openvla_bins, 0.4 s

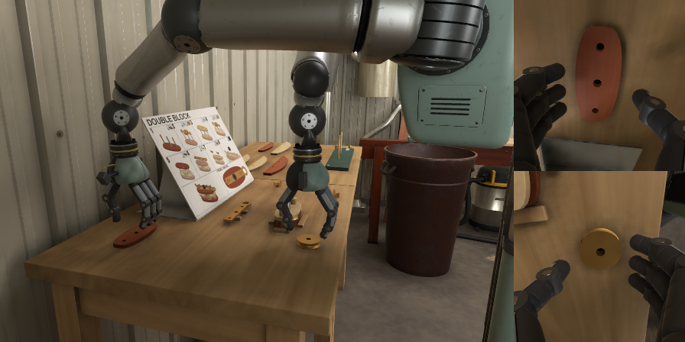R 112 121 810, 3 97 23, 95 4 -32, 61, tips 0 -40 145, 23 39 147, 0 39 147, -23 39 147. L -291 107 856, 3 97 24, -95 -4 30, 69, tips 0 44 145, 23 -42 147, 0 -43 147, -23 -43 147. Base. Camera 361, 0 -97 -24

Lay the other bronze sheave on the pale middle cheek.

128 128 128 128 128 128 126 128 128 128 128 128 128 128 128 128 128 128 128 127 129 128 128 128 128 142 128 128 128 128 128 128 128 128 128 128 128 128 128 128 128
